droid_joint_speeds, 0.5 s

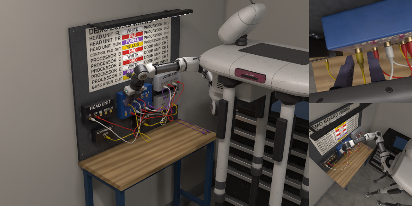R joints 44 105 -88 111 79 -77 71, 787 108 274, 46 1 -89, 1 -100 -1, 26. Torso joints 670. Camera -782 1483 1117, 65 -66 -38, -71 -71 0

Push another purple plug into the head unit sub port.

[0.19, 0.09, 0.21, 0.16, 0.18, -0.06, -0.12, 0.76, 0.000]
